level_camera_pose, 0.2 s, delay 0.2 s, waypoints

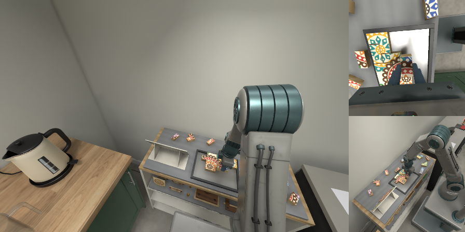R 272 661 380, 0 100 0, -30 0 -95, 28. Base. Camera 1555, 0 62 78, 100 0 0
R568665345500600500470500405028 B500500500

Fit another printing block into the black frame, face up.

R568667344501600500470500405001
